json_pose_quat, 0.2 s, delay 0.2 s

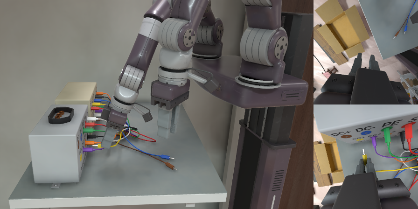R 499 94 102, 34 -7 -94, -15 -99 2, 10. L 371 309 236, 3 -4 -100, -72 -69 0, 25. Base. Camera 561 895 524, -25 -91 -34, -97 25 4
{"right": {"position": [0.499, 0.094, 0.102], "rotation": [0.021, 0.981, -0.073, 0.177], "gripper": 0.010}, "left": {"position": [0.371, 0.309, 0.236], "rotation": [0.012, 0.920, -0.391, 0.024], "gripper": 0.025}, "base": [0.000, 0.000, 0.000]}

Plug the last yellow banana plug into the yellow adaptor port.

{"right": {"position": [0.525, 0.102, 0.081], "rotation": [0.022, 0.977, -0.079, 0.196], "gripper": 0.000}, "left": {"rotation": [0.012, 0.920, -0.391, 0.023]}}
